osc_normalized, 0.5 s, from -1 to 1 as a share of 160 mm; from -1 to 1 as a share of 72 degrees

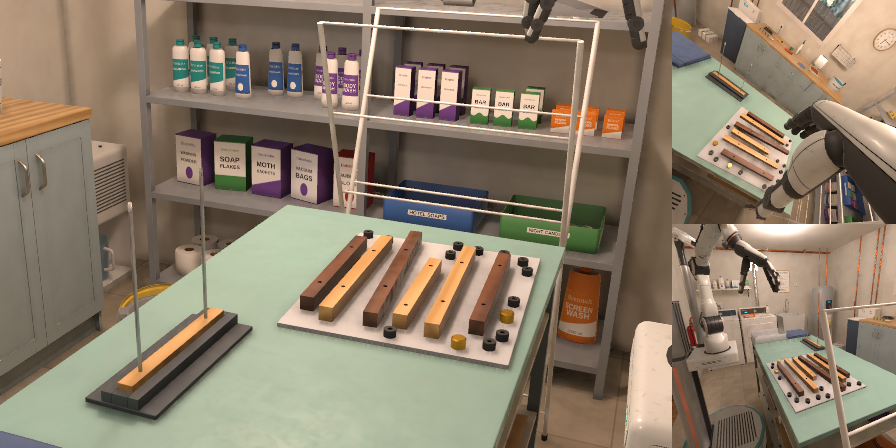R 323 -319 506, 0 0 -100, 100 0 0, 136, tips 21 -16 175, 30 148 177, 6 149 178, -18 150 173, -40 147 146. Base. Camera 233 1068 664, 32 -88 -34, -94 -35 2

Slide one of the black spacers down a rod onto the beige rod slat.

[-0.005, -0.011, -0.002, 0.000, 0.000, 0.000, -1.00, 0.000, 0.000, 0.000, 0.000, 0.000, 0.000, 0.000, 0.000, 0.000, 0.000, 0.000, 0.000, 0.000, 0.000, 0.000, 0.080, 0.132, 0.000]
